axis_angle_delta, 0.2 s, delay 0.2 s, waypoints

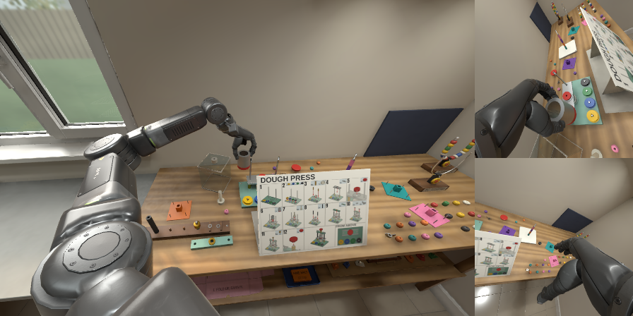R 588 -176 497, 0 0 -100, 96 26 0, 96, tips 15 -12 123, 21 106 124, 4 106 125, -13 107 122, -28 104 102. L 484 378 271, 0 -1 -100, -93 38 0, 45, tips 15 -15 124, 25 -74 125, 7 -75 125, -10 -42 56, -22 -42 51. Base. Head 40 36. Camera 63 58 644, 61 52 -59, 64 -77 0

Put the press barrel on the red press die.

right position: -0.1 -0.1 0.0; rotation: 0.41 0.90 -0.15 0.1
left position: 5.0 -1.7 2.3; rotation: 0.09 -0.10 0.99 3.0; gripper: 3.0; thumb: 0.2 -2.7 -0.6; index: -0.2 1.3 -0.3; middle: -0.1 1.4 -0.4; ring: 0.0 0.0 0.0; little: 0.1 0.0 0.1
base: 0.0 0.0 0.0
head: -0.1 0.0
